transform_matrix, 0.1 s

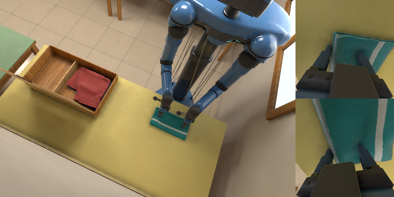R 370 -103 19, 10 0 -100, 100 0 10, 68. L 371 97 19, 9 0 -100, 100 0 9, 69. Base. Camera 895 -127 1403, -39 -8 -92, -41 91 9
right matrix: 0.002 0.995 0.097 0.370 1.000 -0.002 0.000 -0.103 0.000 0.097 -0.995 0.019; gripper: 0.068
left matrix: -0.001 0.996 0.092 0.371 1.000 0.001 -0.003 0.097 -0.003 0.092 -0.996 0.019; gripper: 0.069
base: 0.000 0.000 0.000

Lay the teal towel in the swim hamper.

right matrix: 0.002 0.996 0.091 0.371 1.000 -0.002 0.000 -0.103 0.000 0.091 -0.996 0.017; gripper: 0.058
left matrix: -0.001 0.996 0.089 0.371 1.000 0.001 0.000 0.096 0.000 0.089 -0.996 0.017; gripper: 0.059
